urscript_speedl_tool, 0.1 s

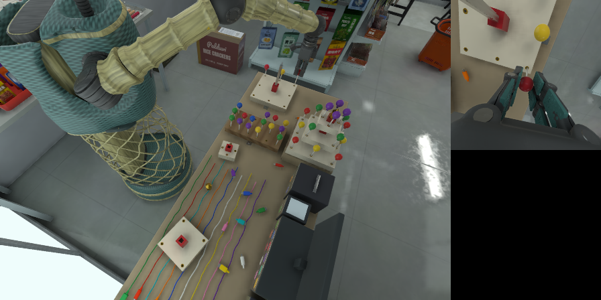R 410 752 938, 2 100 -4, 45 3 89, 23. Base. Camera 1704, 2 86 51, 100 -2 0

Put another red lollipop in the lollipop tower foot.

speedl(in_tool([-0.002, 0.001, 0.014, 0.01, -0.08, 0.00]), a=5)
rq_move(210)
set_base([0.000, 0.000, 0.00])
